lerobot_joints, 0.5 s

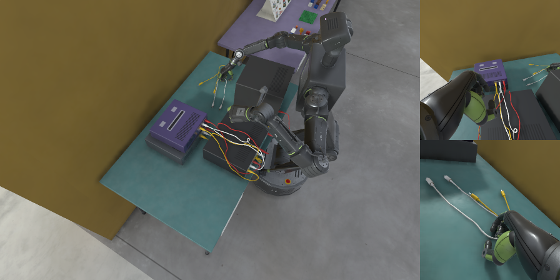R joints 52 42 -75 59 104 -36 -21, 560 -250 -4, -16 27 -95, 92 40 -4, 11, tips 18 28 107, 18 65 107, 6 43 74, -10 41 66, -22 39 60. L joints 77 95 -49 119 107 -70 35, 381 336 419, -1 -42 -91, -100 1 0, 11, tips 18 -29 106, 17 -65 107, 6 -43 74, -10 -40 66, -21 -39 60. Torso joints 453. Base. Camera 318 1064 1391, 14 -49 -86, -96 -27 0
{"right_j1.pos": 52.5, "right_j2.pos": 42.1, "right_j3.pos": -75.3, "right_j4.pos": 58.8, "right_j5.pos": 103.8, "right_j6.pos": -36.3, "right_j7.pos": -20.9, "right_grip.pos": 11, "right_thumb_x.pos": 17.6, "right_thumb_y.pos": 28.3, "right_thumb_z.pos": 106.6, "right_index_x.pos": 18.0, "right_index_y.pos": 64.9, "right_index_z.pos": 107.5, "right_middle_x.pos": 6.4, "right_middle_y.pos": 43.4, "right_middle_z.pos": 74.5, "right_ring_x.pos": -10.0, "right_ring_y.pos": 40.7, "right_ring_z.pos": 65.9, "right_little_x.pos": -21.7, "right_little_y.pos": 39.4, "right_little_z.pos": 59.6, "left_j1.pos": 77.4, "left_j2.pos": 94.9, "left_j3.pos": -49.3, "left_j4.pos": 118.6, "left_j5.pos": 107.0, "left_j6.pos": -70.5, "left_j7.pos": 35.4, "left_grip.pos": 11, "left_thumb_x.pos": 17.8, "left_thumb_y.pos": -28.7, "left_thumb_z.pos": 106.4, "left_index_x.pos": 17.5, "left_index_y.pos": -65.2, "left_index_z.pos": 107.5, "left_middle_x.pos": 6.3, "left_middle_y.pos": -43.4, "left_middle_z.pos": 74.2, "left_ring_x.pos": -10.0, "left_ring_y.pos": -39.9, "left_ring_z.pos": 65.9, "left_little_x.pos": -20.9, "left_little_y.pos": -38.8, "left_little_z.pos": 59.9, "t1.pos": 453.4, "forward.pos": 0.0, "left.pos": 0.0, "turn_left.pos": 0.0}

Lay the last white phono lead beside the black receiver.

{"right_j1.pos": 52.3, "right_j2.pos": 41.8, "right_j3.pos": -75.2, "right_j4.pos": 58.3, "right_j5.pos": 103.9, "right_j6.pos": -36.2, "right_j7.pos": -21.3, "right_grip.pos": 4, "right_thumb_x.pos": 17.6, "right_thumb_y.pos": 33.3, "right_thumb_z.pos": 106.6, "right_index_x.pos": 18.0, "right_index_y.pos": 60.4, "right_index_z.pos": 108.1, "right_middle_x.pos": 6.3, "right_middle_y.pos": 43.8, "right_middle_z.pos": 73.9, "right_ring_x.pos": -10.0, "right_ring_y.pos": 40.7, "right_ring_z.pos": 66.0, "right_little_x.pos": -21.6, "right_little_y.pos": 39.4, "right_little_z.pos": 59.7, "left_j1.pos": 77.4, "left_j2.pos": 94.8, "left_j3.pos": -49.3, "left_j4.pos": 118.6, "left_j5.pos": 107.0, "left_j6.pos": -70.5, "left_j7.pos": 35.5, "left_grip.pos": 11, "left_thumb_x.pos": 17.7, "left_thumb_y.pos": -28.8, "left_thumb_z.pos": 106.2, "left_index_x.pos": 17.7, "left_index_y.pos": -65.4, "left_index_z.pos": 107.2, "left_middle_x.pos": 6.2, "left_middle_y.pos": -43.6, "left_middle_z.pos": 74.5, "left_ring_x.pos": -10.2, "left_ring_y.pos": -40.3, "left_ring_z.pos": 65.4, "left_little_x.pos": -21.0, "left_little_y.pos": -39.2, "left_little_z.pos": 59.6, "t1.pos": 453.3, "forward.pos": 0.1, "left.pos": -0.1, "turn_left.pos": 0.0}
